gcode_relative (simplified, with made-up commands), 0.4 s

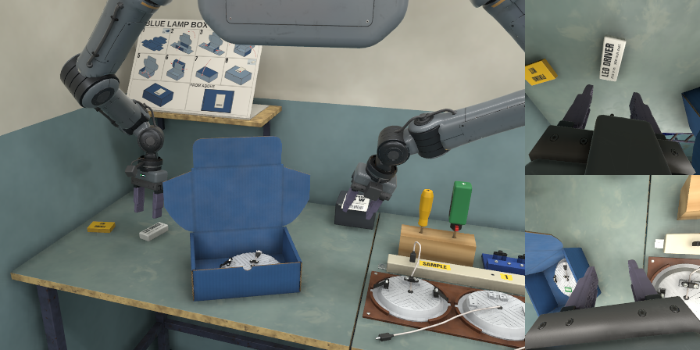R 252 -126 181, 30 30 -90, 8 -95 -29, 50. L 311 460 92, -16 6 -99, -37 -93 0, 61. Base. Camera -857 -90 687, 92 17 -36, 19 -98 1

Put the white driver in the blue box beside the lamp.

T2 G91 G1 X25.8 Y-1.3 Z-39.0
